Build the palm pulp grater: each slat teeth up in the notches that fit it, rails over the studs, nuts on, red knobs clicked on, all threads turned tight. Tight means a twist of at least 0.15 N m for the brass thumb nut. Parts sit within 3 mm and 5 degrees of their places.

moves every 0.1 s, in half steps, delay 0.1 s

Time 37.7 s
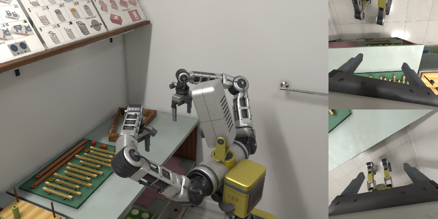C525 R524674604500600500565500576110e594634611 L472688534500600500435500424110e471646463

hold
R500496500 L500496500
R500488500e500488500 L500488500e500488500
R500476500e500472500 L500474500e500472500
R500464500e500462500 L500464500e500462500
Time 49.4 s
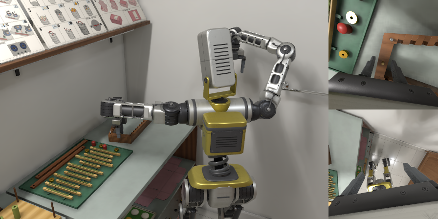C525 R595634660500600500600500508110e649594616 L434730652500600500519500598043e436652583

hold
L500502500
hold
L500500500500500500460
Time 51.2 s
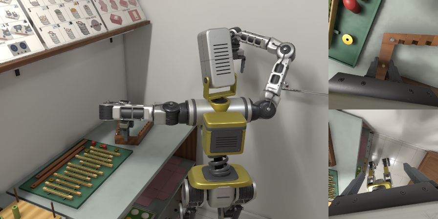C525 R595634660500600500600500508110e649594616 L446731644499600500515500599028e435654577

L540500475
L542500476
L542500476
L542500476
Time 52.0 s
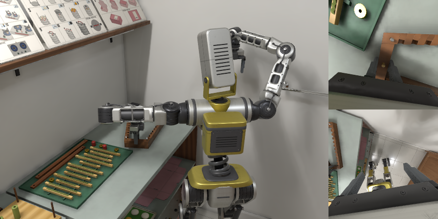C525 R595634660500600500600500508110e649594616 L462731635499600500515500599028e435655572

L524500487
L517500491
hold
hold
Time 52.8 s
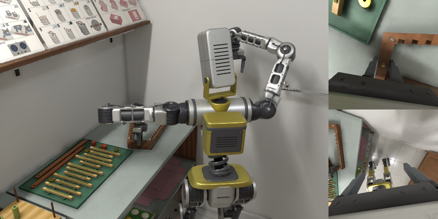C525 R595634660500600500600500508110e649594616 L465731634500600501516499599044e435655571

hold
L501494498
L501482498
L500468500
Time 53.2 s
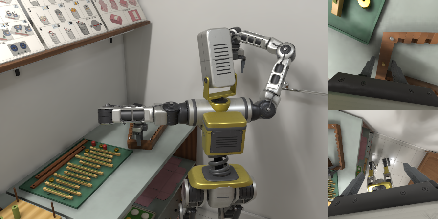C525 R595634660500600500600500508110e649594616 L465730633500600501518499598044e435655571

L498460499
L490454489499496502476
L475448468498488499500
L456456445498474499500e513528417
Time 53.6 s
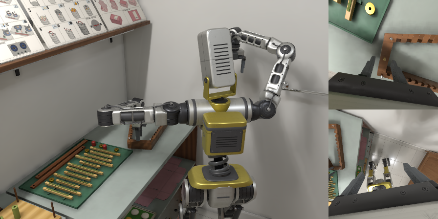C525 R595634660500600500600500508110e649594616 L462719630500600500514500599044e435656564

L441474427500458500500e524542398
L433488418500446500500
L429496413497438501500
L429500413497434501500e547532409
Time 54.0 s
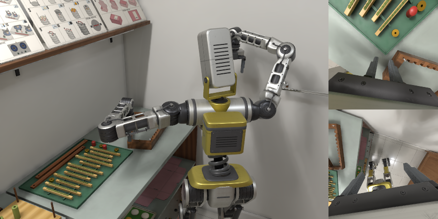C525 R595634660500600500600500508110e649594616 L449715613500600501476500597020e442664541

L429502416499430502500e549526422
L432500419499428502500e547520433
L435500421498430499500e541500443
L439500424500430500500e537484450
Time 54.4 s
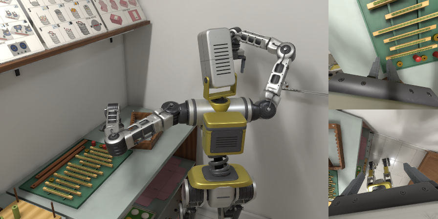C525 R595634660500600500600500508110e649594616 L434715595501600500430500571020e453668526

L438500425499430502500e534490460
L439500426499430502500e529502471
L439502426500430500500e524492475
L439502426500430500500e517476480
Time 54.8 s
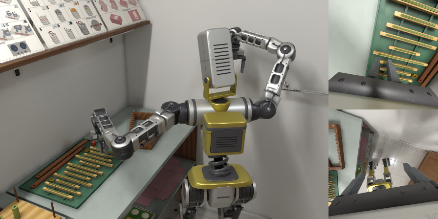C525 R595634660500600500600500508110e649594616 L422716581500600500405500531020e458667519

L439498426500430500500e515482483
L439500426499430502500e511496490
L438500425499430502500e505502496
L435500421500430500500e500502500
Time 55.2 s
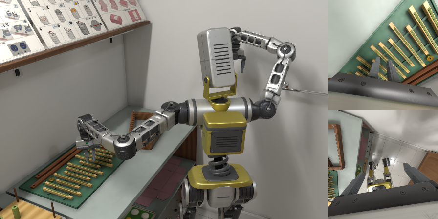C525 R595634660500600500600500508110e649594616 L407716562500600500404500471020e462664515

L433500418500430500500e495498504
L431500417499432502500e487496511
L431502417497434501500e480496518
L432510419500440500500
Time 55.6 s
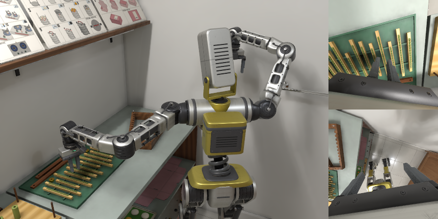C525 R595634660500600500600500508110e649594616 L392716544500600500432501427020e459664518

L432520422500446500500
L442534433499458502500
L460546455498474503500
L478544475497488501500
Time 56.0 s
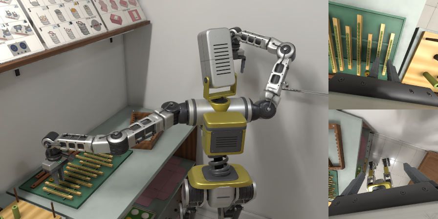C525 R595634660500600500600500508110e649594616 L380723529500600501459501409020e452665526

L489534491
L496520500499500502500
hold
hold
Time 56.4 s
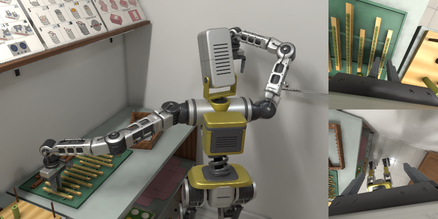C525 R595634660500600500600500508110e649594616 L379728528500600500461500408020e450667528

L500500500
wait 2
L499508502
L496516502
L496522502
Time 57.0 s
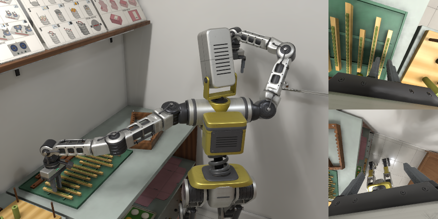C525 R595634660500600500600500508110e649594616 L378728528500600500461500408020e450667528

L499526502
L500522500
L499514502
L499508502
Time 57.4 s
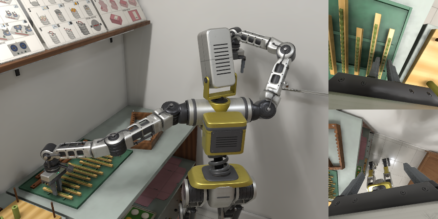C525 R595634660500600500600500508110e649594616 L378734528500600500461500408020e450670530

hold
hold
L500500500500500500480
hold
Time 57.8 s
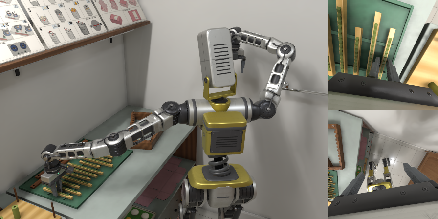C525 R595634660500600500600500508110e649594616 L378734528500600500461500408020e449670530

hold
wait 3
L500486500
L500472500
L503456502
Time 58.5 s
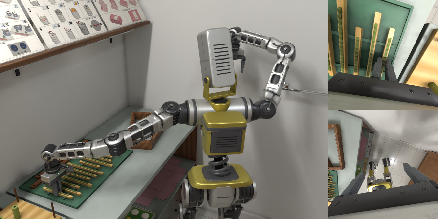C525 R595634660500600500600500508110e649594616 L378732528500600500461500408011e450668530

L509444512
L523438535
L538440558500498500500
L551458575500496500500
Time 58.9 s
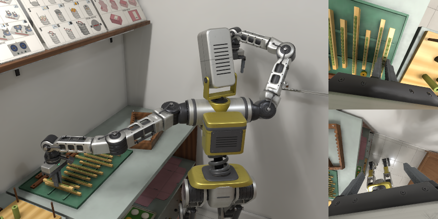C525 R595634660500600500600500508110e649594616 L380722532500600500461500408011e452665525

L559478584501496498500
L560492590501496498500
L560498590501496498500
L559502592501496498500
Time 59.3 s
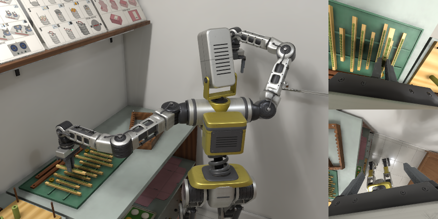C525 R595634660500600500600500508110e649594616 L392715550499600499463499407011e458665519

L560502590501496498500
L561502593501496498500e494516510
L561502593503496499500
L559500592503494499500
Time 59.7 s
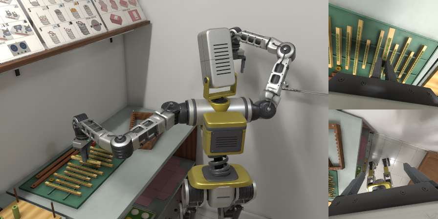C525 R595634660500600500600500508110e649594616 L407715572499600499466499406011e457667521

L559500592501494498500
L559500592501496498500
L560502590501496498500e467504543
L560500590501496498500
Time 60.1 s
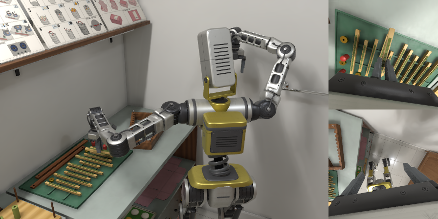C525 R595634660500600500600500508110e649594616 L420715592500600500470500405011e450667528

L559498589500496500500
L559500589500494500500
L559500592503494499500e462486571
L560500590503496499500e464480579
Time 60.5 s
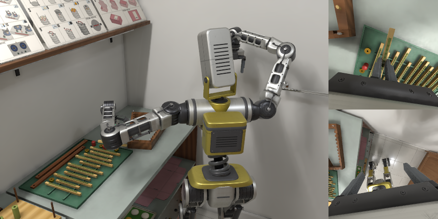C525 R595634660500600500600500508110e649594616 L433716612500600499474499403011e442664543

L559500589501496498500e466470587
L560500590500496500500e471466595
L560500590500496500500
L560498590501496498500
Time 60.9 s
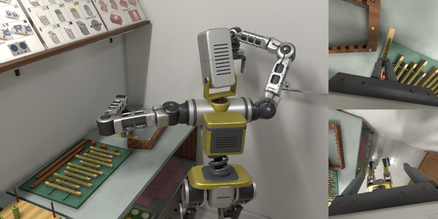C525 R595634660500600500600500508110e649594615 L447716632499600499477499403011e435657564

L559500589503496499500
L559500589502496501500
L559502589500496500500e517462608
L557510588
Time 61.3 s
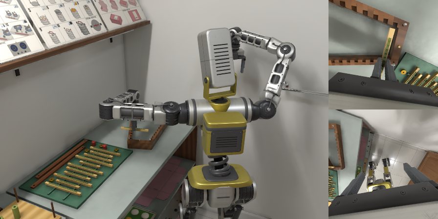C525 R595634660500600500600500508110e649594615 L460716651499600499480499402011e437649588

L552518580503498499500
L542530562
L526538541
L513534522
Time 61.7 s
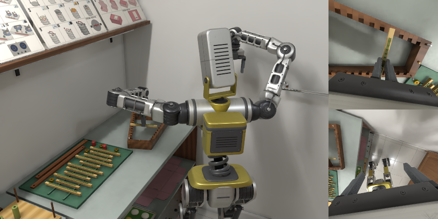C525 R595634660500600500600500508110e649594615 L470721667500600500481500402011e443647604

L503524507
L500512500
hold
hold
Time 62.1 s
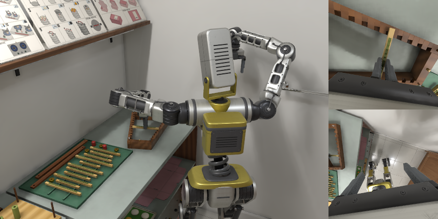C525 R595634660500600500600500508110e649595615 L471725668500600500481500402011e443648606

hold
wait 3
L500488500
L498474499500498500500
L495462501500496500500
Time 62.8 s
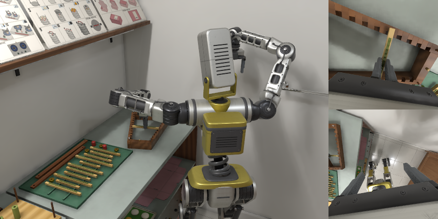C525 R595634660500600500600500508110e649595616 L471723668500600500482500402011e443647605

L489462503498494499500
L489496503498492499500
L495534501500494500500
L498542499
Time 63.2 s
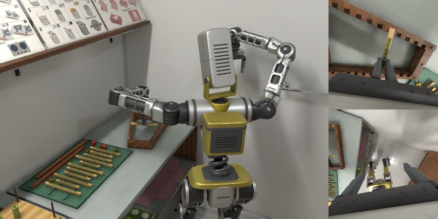C525 R595634660500600500600500508110e649595616 L469720669500600500486500401011e442647604

L498528499
L500512500
hold
hold
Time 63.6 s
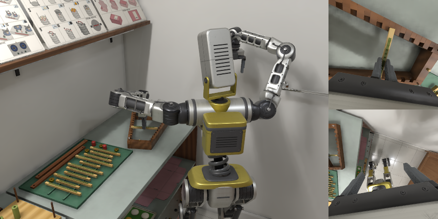C525 R595634660500600500600500508110e649595616 L469725669500600500487500401011e443649605

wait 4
L500502500
hold
L500506500
L500508500e502494504
L500510500
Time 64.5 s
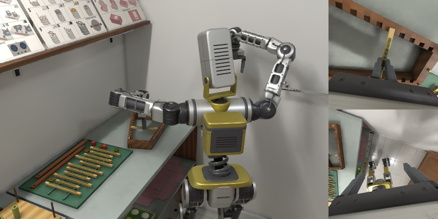C525 R595634660500600500600500508110e649594616 L469726669500600500487500401011e443648606

L502508501
L500510500
L500510500
L500510500
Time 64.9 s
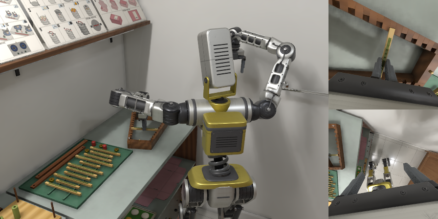C525 R595634660500600500600500508110e649594616 L469728669500600500487500401011e443649606

L500508500
L500506500
hold
hold
